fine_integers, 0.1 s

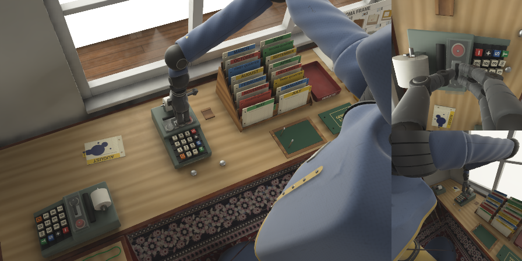R 712 -210 137, 1 0 -100, -88 47 -1, 5, tips 0 -15 177, 15 13 178, -15 13 178. Base. Camera 177 454 1357, 30 -45 -84, -80 -60 3
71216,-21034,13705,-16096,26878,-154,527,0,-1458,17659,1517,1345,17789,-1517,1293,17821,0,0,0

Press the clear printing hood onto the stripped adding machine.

71182,-20981,13837,-16090,26870,-151,0,0,-1166,17565,1517,1136,17790,-1517,1036,17775,-11,-2,-4
